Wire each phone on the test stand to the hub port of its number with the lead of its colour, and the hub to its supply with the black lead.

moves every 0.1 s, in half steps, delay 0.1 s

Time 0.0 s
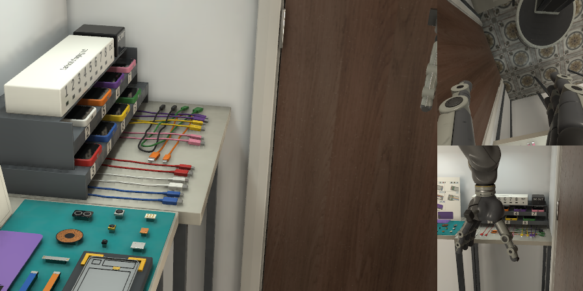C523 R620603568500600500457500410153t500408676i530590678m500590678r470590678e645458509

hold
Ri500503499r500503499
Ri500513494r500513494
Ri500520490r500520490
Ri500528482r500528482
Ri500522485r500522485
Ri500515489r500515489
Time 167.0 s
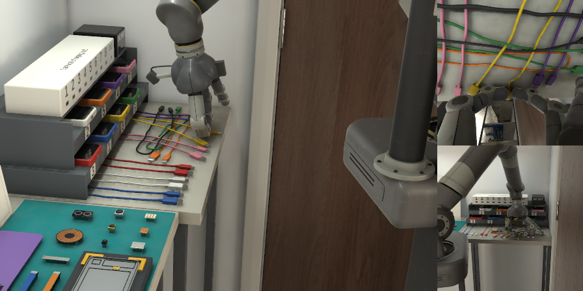C523 R502640598521597507510491599005t500485658i530624657m500513660r470622659e564514574

R502504496503498498500t500495503
hold
hold
hold
hold
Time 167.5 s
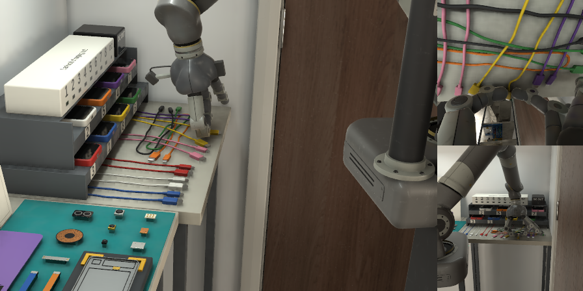C523 R502640598522597509509489599007t500483658i530624657m500513660r470622659e564514573

Rt500498502
R503506501501500502500t500500501
Rt500503499
hold
Rt500503498
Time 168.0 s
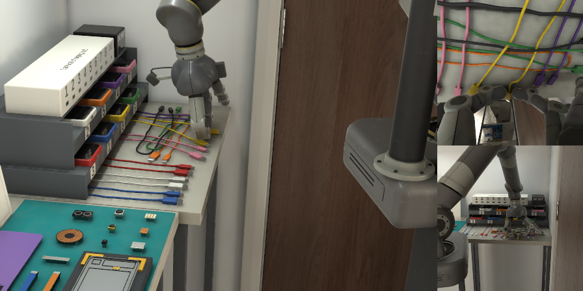C523 R502641597521597509509489599008t500482660i530624657m500513660r470622659e564514573

R502500499502500499500t500503498
R502498499506500499500
R501496497508498497500t500501500
R500496496506498499500
R499496498504498500500
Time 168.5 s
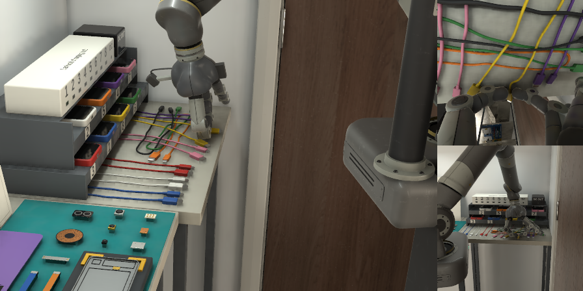C523 R502640597523597513508485599006t500484658i530624657m500513660r470622659e563513571

Rm500500499
R500500500503500501500
hold
R500498500500500500500
hold
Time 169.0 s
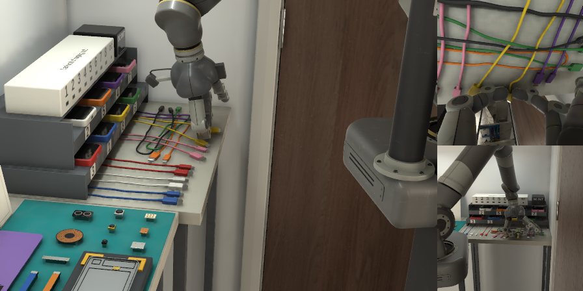C523 R502640597522596515508483598006t500484658i530624657m500513660r470622659e563512570

hold
hold
R502502499498500501500
R502504499496500500500
hold
hold
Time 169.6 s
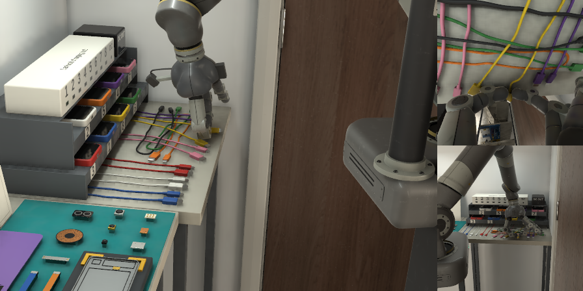C523 R502640597522597513508485599006t500484658i530624657m500513660r470622659e563513571

R500498500
hold
hold
hold
Rt500497499m500503500
hold
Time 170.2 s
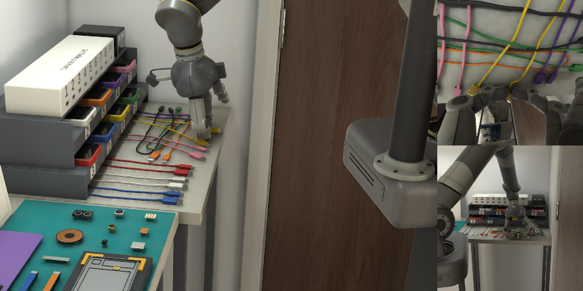C523 R502640597522597513508485599006t500484658i530624657m500513660r470622659e563513571

hold
hold
R500500500503500505500t500499500
R502498499511500514500e521478492
R503498498516498521500
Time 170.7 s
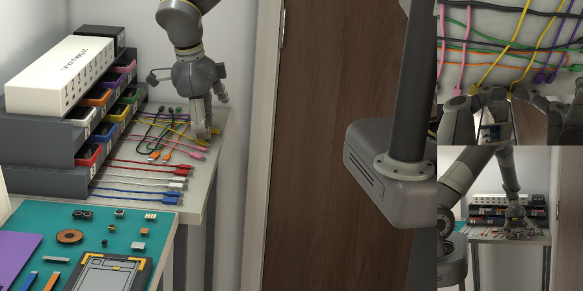C523 R502640597519597515508483598011t500482657i530624657m500516660r470622659e565511570

R504498500515498524500
R503500498510500520500
hold
hold
hold
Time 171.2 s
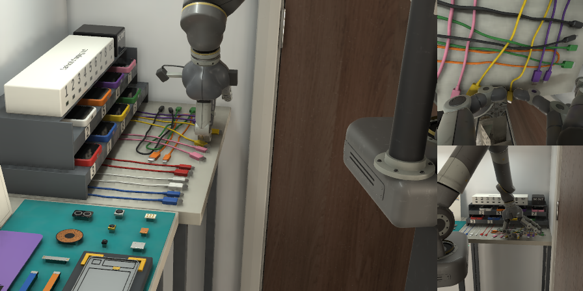C523 R502640597505597524511476596012t500482657i530624657m500516660r470622659e570505566

hold
hold
hold
R498500501504500500500
R498500501507500500500
